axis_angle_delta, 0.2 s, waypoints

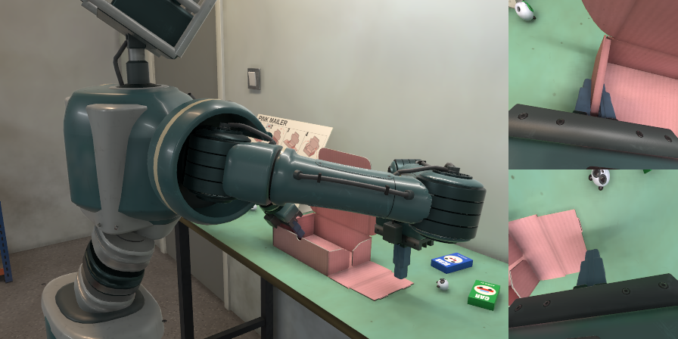R 470 -239 58, 1 0 -100, -3 -100 0, 0. L 498 120 23, 63 -1 -78, -2 -100 0, 9. Base. Camera -277 -779 504, 56 79 -25, 82 -58 -1

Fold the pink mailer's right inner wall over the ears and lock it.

right position: 0.2 0.1 -0.1; rotation: -0.33 0.90 -0.29 0.1; gripper: 0.0
left position: 0.0 0.1 -1.0; rotation: -0.01 -0.85 0.53 0.8; gripper: 0.6
base: 0.0 0.0 0.0
